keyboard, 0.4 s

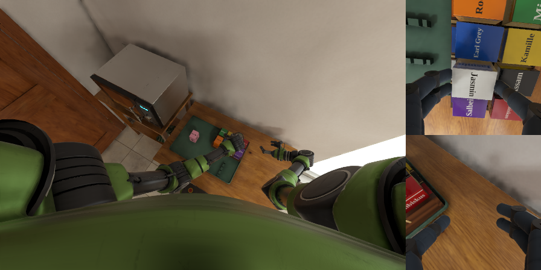R 435 913 326, -24 69 68, 94 0 34, 66, tips 0 -42 145, 12 41 146, -12 41 146. L 204 908 318, 0 100 -1, 51 1 86, 56, tips 0 37 145, 12 -36 146, -12 -36 147. Base. Head 5 66. Camera 1017, 0 91 41, 100 0 0

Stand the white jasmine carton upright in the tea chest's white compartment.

L> r10 z5 thumb 0 9 1 index 0 -7 1 middle 0 -7 1
